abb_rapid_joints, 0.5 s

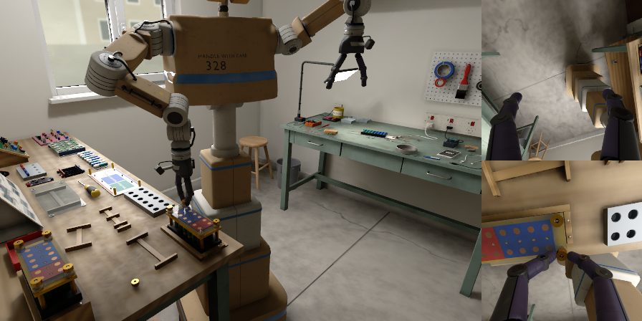R joints 73 35 -115 108 -60 -23 -31, 285 -251 893, 0 0 -100, -98 -18 0, 16, tips 0 -17 146, 0 16 147. L joints 135 39 -116 108 -84 33 -118, 362 304 1242, 0 0 -100, 0 -100 0, 126, tips 0 75 146, 0 -74 147. Torso joints 666. Base. Camera 1157 -441 1371, -85 38 -36, 41 91 0
T_ROB_R: MoveAbsJ [73.3,35.4,-114.7,108.0,-60.3,-23.5,-30.7], vmax, fine, tool0;
T_ROB_R: g_MoveTo 16.0;
T_ROB_R: Set_thumb [0.0,-16.6,146.3];
T_ROB_R: Set_index [0.0,16.0,146.8];
T_ROB_L: MoveAbsJ [134.7,39.2,-116.2,107.9,-84.0,32.9,-117.5], vmax, fine, tool0;
T_ROB_L: g_MoveTo 126.1;
T_ROB_L: Set_thumb [0.0,74.6,146.0];
T_ROB_L: Set_index [0.0,-74.0,146.6];
Set_torso [665.5];
Set_base [0.0,0.0,0.0];

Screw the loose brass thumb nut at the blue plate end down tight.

T_ROB_R: MoveAbsJ [72.5,35.7,-113.3,107.8,-61.3,-23.6,-22.8], vmax, fine, tool0;
T_ROB_R: g_MoveTo 0.0;
T_ROB_R: Set_thumb [0.0,8.9,133.5];
T_ROB_R: Set_index [0.0,-19.4,127.1];
T_ROB_L: MoveAbsJ [134.8,39.3,-116.2,107.9,-84.0,32.9,-117.5], vmax, fine, tool0;
Set_base [-0.1,0.0,0.0];
